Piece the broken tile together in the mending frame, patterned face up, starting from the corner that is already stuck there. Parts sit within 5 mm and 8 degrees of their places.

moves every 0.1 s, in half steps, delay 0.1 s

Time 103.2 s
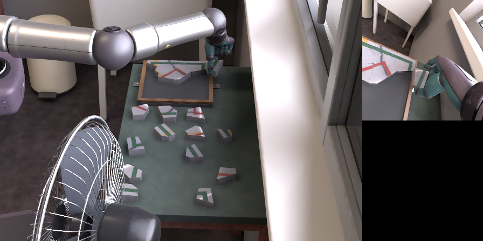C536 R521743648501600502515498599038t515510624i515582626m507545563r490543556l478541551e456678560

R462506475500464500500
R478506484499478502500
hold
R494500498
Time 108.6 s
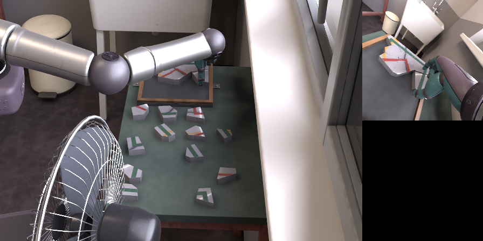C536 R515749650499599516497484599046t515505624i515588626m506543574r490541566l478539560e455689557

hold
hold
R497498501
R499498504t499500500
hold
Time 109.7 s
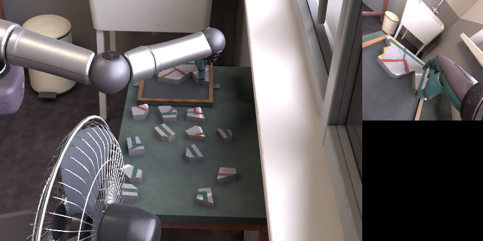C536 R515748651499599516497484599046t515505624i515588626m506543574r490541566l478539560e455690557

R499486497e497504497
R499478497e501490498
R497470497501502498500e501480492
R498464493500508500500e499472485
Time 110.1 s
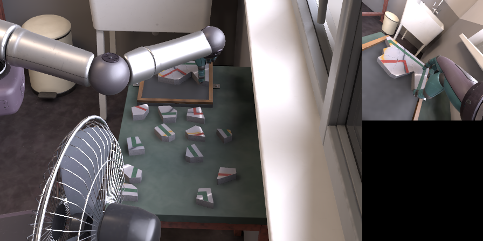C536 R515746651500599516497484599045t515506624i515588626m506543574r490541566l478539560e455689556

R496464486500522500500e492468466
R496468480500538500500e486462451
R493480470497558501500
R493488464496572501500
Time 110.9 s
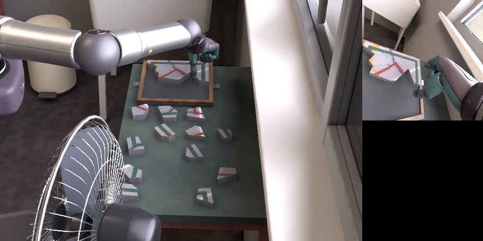C536 R514740642506599509552489585045t515506624i515588626m506543574r490541566l478539560e450657548

R494498473496556505500
R495496475496550505500
R497496476496550505500e474394622
R496496473496556505500e479436579
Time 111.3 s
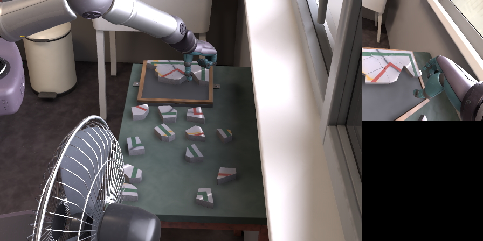C536 R513741638506600505576492564045t515506624i515588626m506543574r490541566l478539560e446632567

R496496467498564506500e487468542
R497496463498572506500e493482529
R496498459498582506500
R495498456499592504500
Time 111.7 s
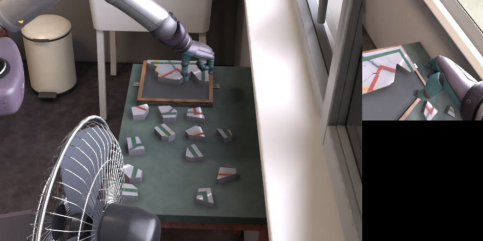C536 R513740632503600501594496533045t515506624i515588626m506543574r490541566l478539560e443628573

R492500451499598502500
R491500449499600502500
R491500449499600502500
R490500451499600502500e514518536
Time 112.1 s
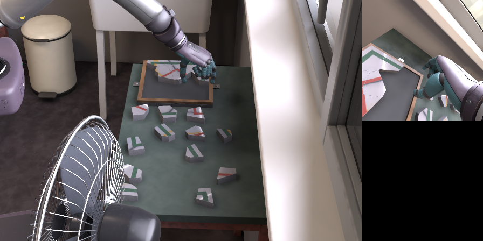C536 R513740625502600500597498478045t515506624i515588626m506543574r490541566l478539560e443627580

R490500451500600500500e517526533
R490502451500600500500e521532528
R490506451500600500500e523538526
R490512451499600502500
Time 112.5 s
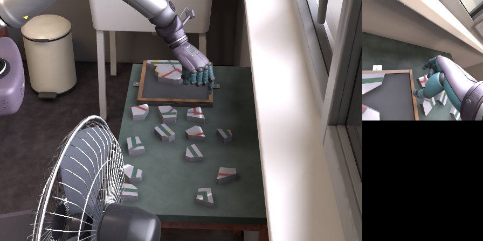C536 R512740616502600499570498428045t515506624i515588626m506543574r490541566l478539560e446631585

R490518451501596503500
R491524455501590503500
R491526462499574502500
R495526471499558502500e524552503
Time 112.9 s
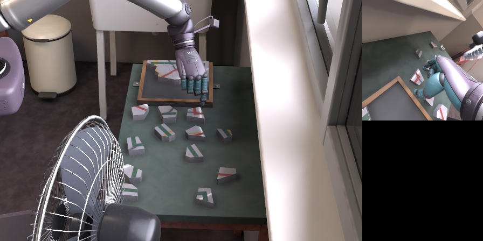C536 R511743609501600499522499402045t515506624i515588626m506543574r490541566l478539560e450639588

R496522480500536500500
R497516489500522500500
R498508493
hold
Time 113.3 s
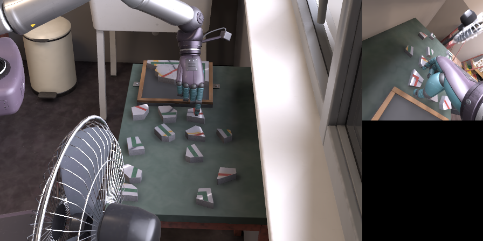C536 R510747605500600498500498400045t515506624i515588626m506543574r490541566l478539560e453644588

hold
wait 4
R498508499t500504500i500496500
R498520499
R498530499t500504500
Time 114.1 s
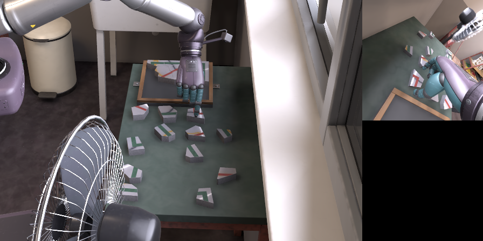C536 R510748605500600498499498400042t515508624i515586626m506543574r490541566l478539560e453645588

R499532497t500503500i500498500
R499526497t501508500i501492500m501500498r500500498l501500498
R499518497t500503500i500497500m501500500r500499500l501500500
R498508499t500498500i500502500
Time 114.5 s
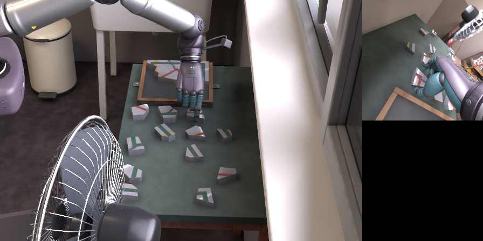C536 R510753605500600498499498400032t515514624i515579626m506543573r490540565l479539559e454648589

Rm500500501r500500501l500500501
hold
hold
hold
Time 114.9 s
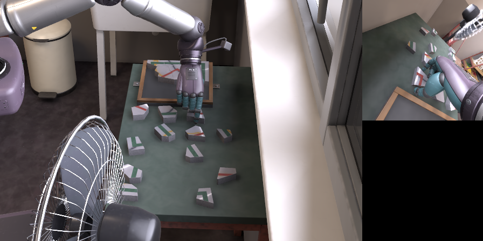C536 R510754605500600498499498400038t515510624i515583626m507543574r490540566l479539560e454648589

Rt500512500i500489500
hold
Rt500502500i500500499
Rt501506499i501496499m500500499r500500499l500500499
Rt501512498i501488498m500500497r500500497l500500497
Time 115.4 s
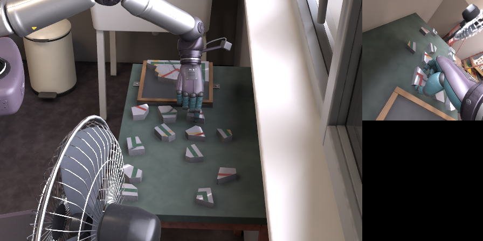C536 R510754605500600498499498400028t515518625i515577625m507543574r490540566l479539559e454648589

Rt501518496i501483497
Rt501516497m500500497r500500497l501501497
Rt501518497i502483497m500500497r500500497
Rm500500497r500500497l501501498
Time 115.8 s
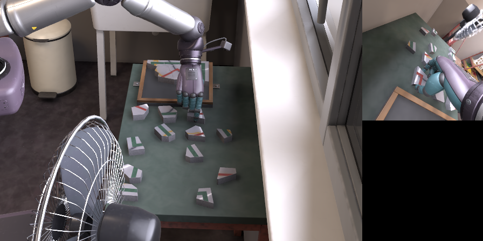C536 R510754605500600498499498400025t515520624i515575625m507543570r490540562l479540556e454648589

Rm500500497r500500497l500500498
R499494497m500500497r500500497l500500498
R499486497
R499474497m500500497r500501498l500501498
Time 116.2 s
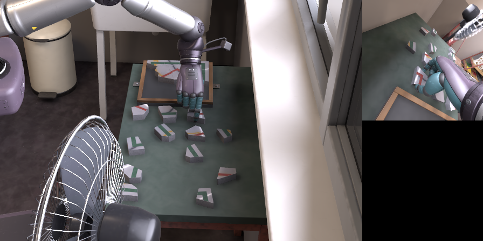C536 R510753605500600498499498400024t515520625i515576625m507543566r491540559l479540553e454648589

R498460499500498500500
R497450501500494500500
R496446507500486500500m500501498r499501499l500501499e485464489
R497450516500470500500
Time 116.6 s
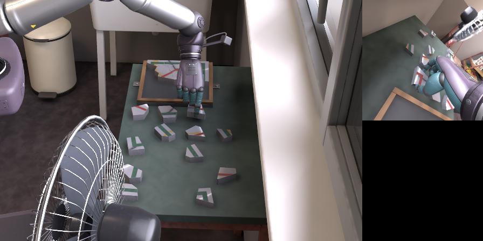C536 R510747605500600498501498400024t515520625i515576625m507543564r491541557l479541552e452643589

R494464525500450500500
R494478538500430500500t500517496i502482496m500501500r500501499
R491488548500414500500e477454493
R491494554500406500500e476456488
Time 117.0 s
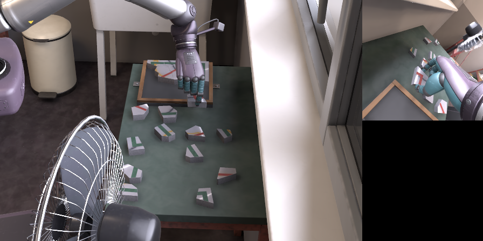C536 R509742611501600498536498407025t515520624i515575625m507545563r490542556l478542551e448635588

R489496555500400500500e476460482
R489498555501398498500e477462480
R489498555501398498500e479466474
R489498555501398498500e482472471
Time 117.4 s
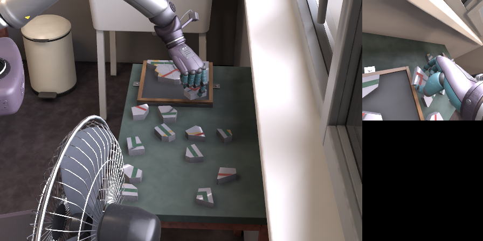C536 R508742620502600498578498437025t514520624i515575625m507545563r490542556l478542551e444628584

R491498556502398501500
R491498556502398501500
R491500556502398501500
R491502554501400498500
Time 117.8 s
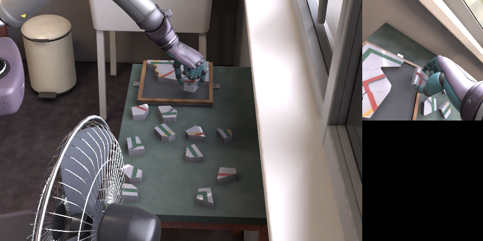C536 R506742629502600500600498491025t514520624i515575625m507545563r490542556l478542551e442625579

R492504552501402498500
R492506546501412498500
R494508538502426501500
R495506528502446501500
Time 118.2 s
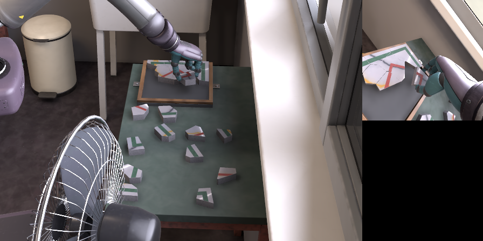C536 R505743638502600500589498545025t514520624i515575625m507545563r490542556l478542551e442626578

R498504518502468501500
R499500508503484499500
hold
R501498498
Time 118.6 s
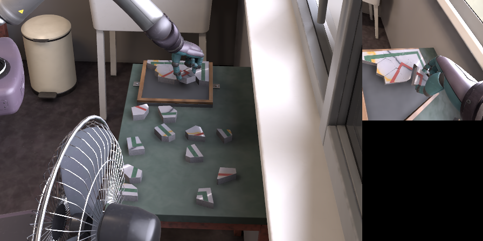C536 R504744642502600501578498562025t514520624i515575625m507545563r490542556l478542551e442624584

hold
hold
hold
hold
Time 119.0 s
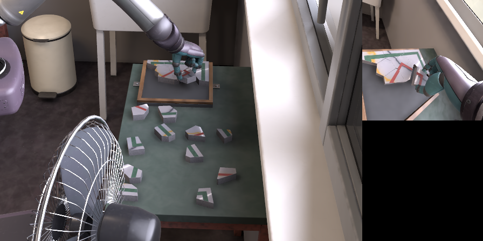C536 R505744641502600502578498562025t514520624i515575625m507545563r490542556l478542551e442625584

hold
hold
Rt502517496i502483497r500501500
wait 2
R496502499
R496506499500502500500e510516474
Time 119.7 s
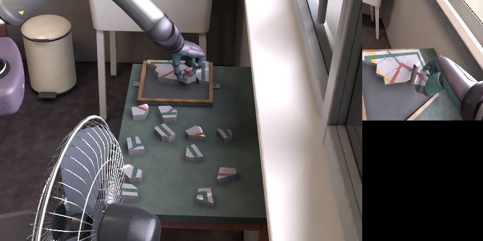C536 R505744641502600502578498562025t515520624i515576625m507545563r490543556l478542551e442625583

R494512498e515524465
R497514497e518526464
R497514497e516526469
R498516499
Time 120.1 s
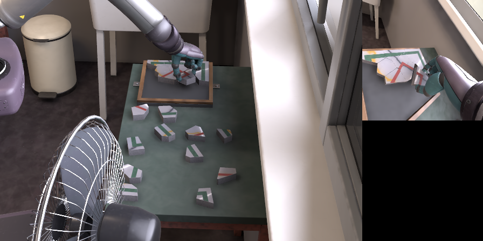C536 R504746641501600501579498561025t515520624i515576625m507545563r490543556l478542551e445629578

R499516497
R498516499
R499512497
R498512499
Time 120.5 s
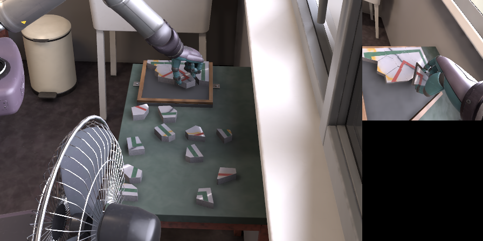C536 R504749641502600502579498561025t515520624i515576625m507545563r490543556l478542551e447633574

R498508499
R498506499
hold
hold
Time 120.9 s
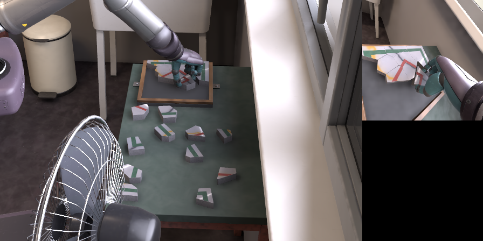C536 R504751641502600502579498561025t515520624i515576625m507545563r490543556l478542551e448635573

hold
Rt501513498i501487498
Rt500504500i500495500
R496492499503502497500t500499500i500501500
R496484499506502494500t500497500i500503500
R495476496511500487500t500496500i500504500
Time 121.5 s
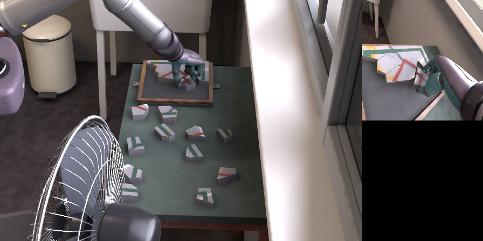C536 R504751641502600502579497561028t514518624i515577626m507545563r490543556l478542551e448636569

R498472493512500481500
R501478490515500480500t500497500i500501500m500499504r500499502l500499501
R506482489515500480500m500498507r500500504l501498505
R509492490m500498507r500499504l500499503
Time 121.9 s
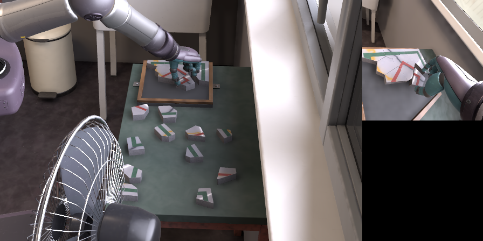C536 R504747641512599509578485560033t514515624i514580626m507544565r490542557l478541552e448646553

R509500492m500500506r500497504l500498505
R506510495m500500504r500498504l500499504
R503518499r500499505l501499504
R499516497m500500502
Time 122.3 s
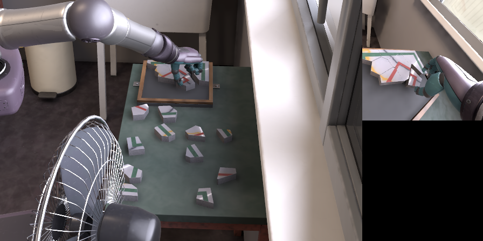C536 R506747640516598513578480560033t514514624i514580625m507543573r490540563l478539558e448651549

R498508499501500498500
hold
hold
hold
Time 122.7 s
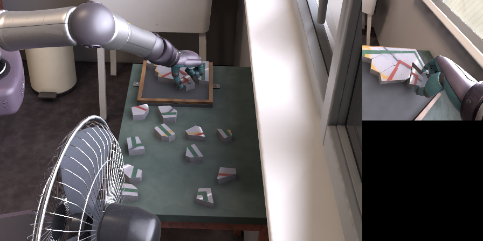C536 R506749640517598513577479560033t514514624i514580625m507543574r490540566l479539559e449653548

R496500505
R496500513
R502498520t501500500
R508498521
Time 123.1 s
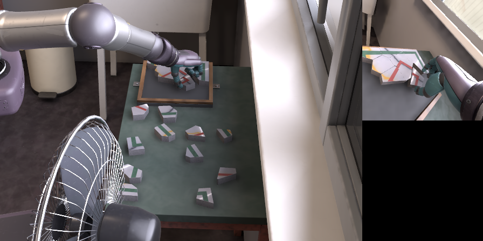C536 R506749642517598513577479560033t515514624i514580625m507543574r490540566l479539559e449654549

R513498519
R512498514
R509498511
hold
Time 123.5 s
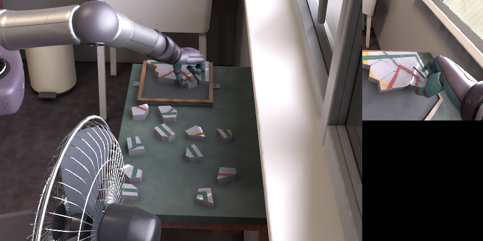C536 R508749644517598513577479560033t515513624i514580625m507543574r490540566l479539559e451654552

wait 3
R500498500
hold
R499500502
R499500502
hold
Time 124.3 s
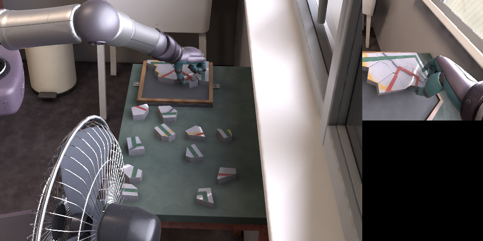C536 R509749645517598513577479560033t515513624i514580625m507543574r490540566l479539559e451654553

hold
Rt500501500
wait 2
R498496499t500491500i500509500e500490506
R497492497t500489500e498486506
R497484497t500491500e496480507
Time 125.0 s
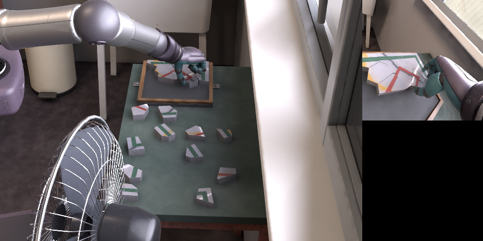C536 R509749645517598513577479560040t515509625i514585626m507543574r490540566l479539559e451653553

R497478497t500498500e494478505
R497468497500504500500e492470506
R495462494500508500500
R491462489499520502500t500501500
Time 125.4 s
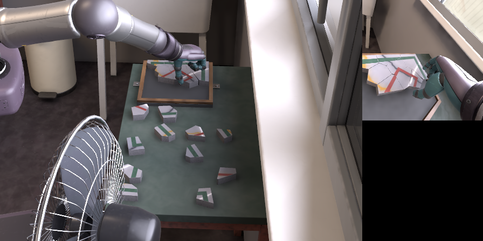C536 R508745645517598513578479559047t515504625i514589625m507543574r490540566l479539559e449648554

R488470479499534504500
R482480469498554508500
R477490459494570511500
R475496452495582517500
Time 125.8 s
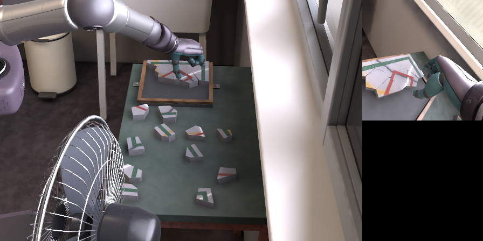C536 R507740641516598508589482541047t515504625i514589625m507543574r490540566l479539559e448644555

R475498448495588522500
R474500443497592522500
R472498443500594521500
R470498442501594515500e509500532
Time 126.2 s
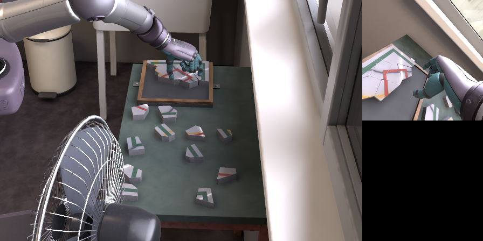C536 R503740632507600500599493492047t515504625i514589625m507543574r490540566l479539559e449641561

R470498442501594509500e509506526
R470500442501594504500e511512525
R470500442499594502500e511514525
R470504442499594502500e512516521
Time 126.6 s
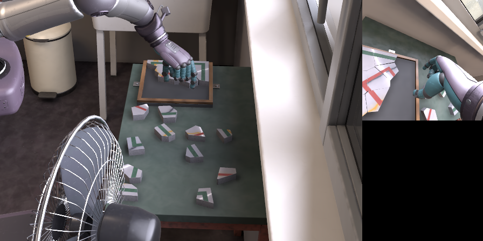C536 R497740621501600500577499436047t515504625i514589625m507543574r490540566l479539559e450642565

R470508442498592499500e514522517
R472516443498592499500e514528509
R473522445500586500500e513532504
R477526455499574502500e513534500
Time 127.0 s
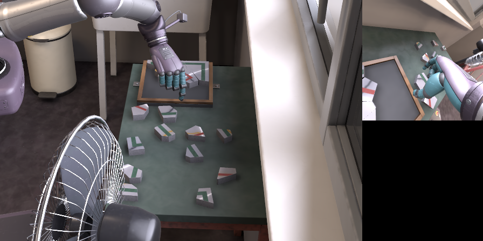C536 R493742613501600499540498408047t515504625i514589625m507543574r490540566l479539559e452646567

R482526463499558502500e511532497
R487522475499538502500
R492518485500522500500
hold
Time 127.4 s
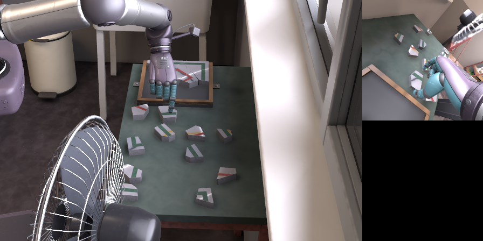C536 R490747607500600499508499400047t515504625i514589625m507543574r490540566l479539559e454650566

hold
hold
R498500499500500500500
hold
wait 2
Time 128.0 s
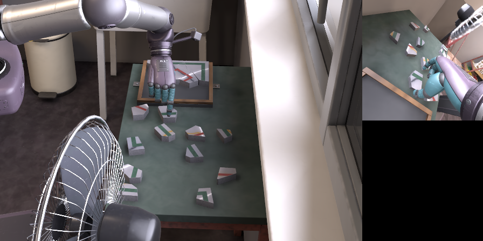C536 R490747606500600499506499400047t515504625i514589625m507543574r490540566l479539559e454651566

R498508499
R498518499
R498528499
R498530499
R501524498
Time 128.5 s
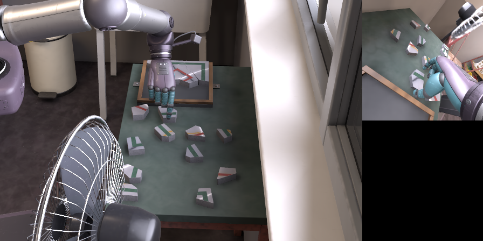C536 R490751606500600498506498400047t515504625i514589625m507543574r490540566l479539559e455653567

R501516498
hold
hold
hold
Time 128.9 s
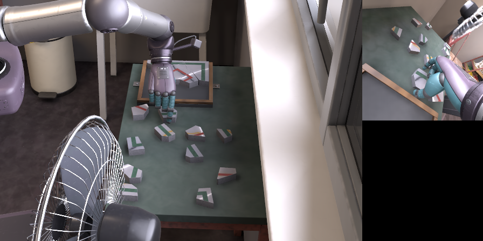C536 R490753606500600499506499400047t515504625i514589625m507543574r490540566l479539559e455654568

Rt500505500i500495500
R498500499t500511500i500489500
Rt500511500i500489500
Rt501502500i501498500
Rt501507499i502492499m500500498r500500498l500500498
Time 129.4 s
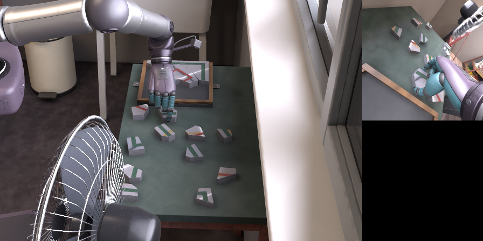C536 R490754606500600499506499400036t515512625i514581626m507543574r490540566l479539559e455654568

Rt501514498i502486498m500500497r500500497
Rt500516498i501484498m500500497r500500497l501500497
Rt501519498i501482498m500500497r500500497
Rm500500497r500500497l501501497
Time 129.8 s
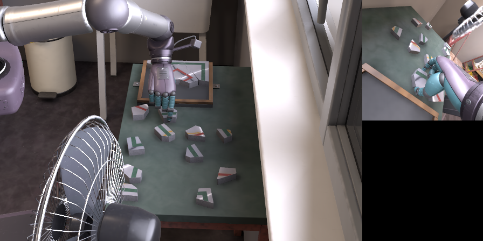C536 R490754606500600499506499400034t515513624i515580625m507543571r490540562l479539556e455654568

Rm500500497r500500497
Rm500500497r500500497l500500498
R498492499m500500497r500501497l500500498
R498482499e497496495
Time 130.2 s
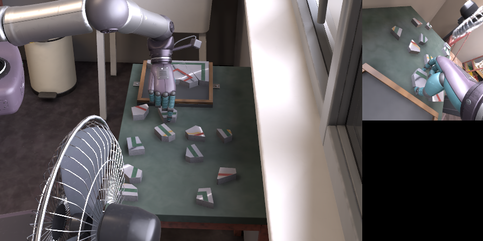C536 R490753606500600499506499400034t515513625i515580626m507544566r491540558l479540553e455654568

R498466499m500500497l500501498e494486492
R498452499500498500500r499501499e490476491
R503444503500492500500e489468494
R509446511500482500500i502482497m500501499r499501499l500501499e489468501
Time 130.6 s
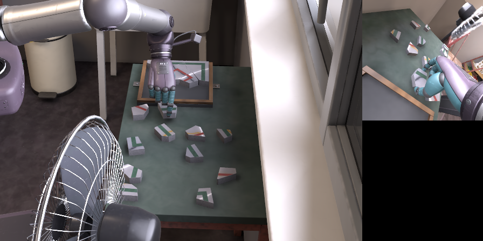C536 R490747607500600499507499400034t515513625i515580626m507544564r490541557l479541552e454651566

R520458523500466500500e492474506
R530470537500448500500e494480511
R539484548500432500500i501482497m500501499r500501499e498486514
R545490556500420500500e498488512
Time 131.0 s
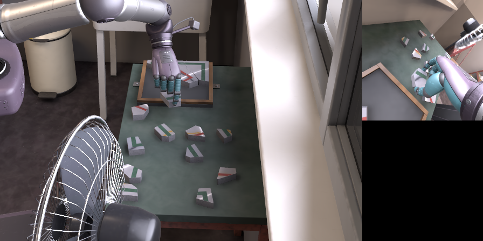C536 R495741612500600499532499405034t515513625i515580626m507545563r490542556l478542551e453647568

R548496559500414500500e498492506
R550498560501412498500e498494499
R550500560501410498500e498498493
R550502560501410498500e498502487
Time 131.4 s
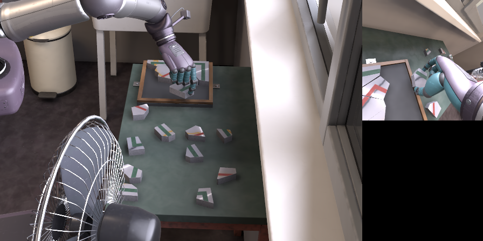C536 R503741622501600499574499433035t515513625i515580625m507545562r490542556l478542551e452646568

R550504560501412498500
R547506557503418499500
R542506547503430499500
R533508536503444499500
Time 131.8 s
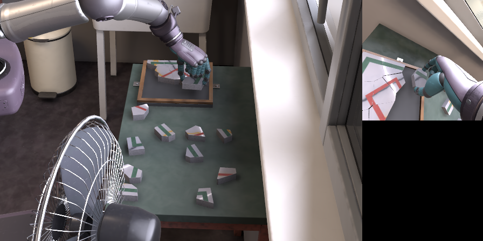C536 R512742633501600499598499479035t515513625i515580625m507545562r490542556l478542551e452647566

R520506523500462500500e504516489
R510506514500478500500
hold
R500500500503496499500
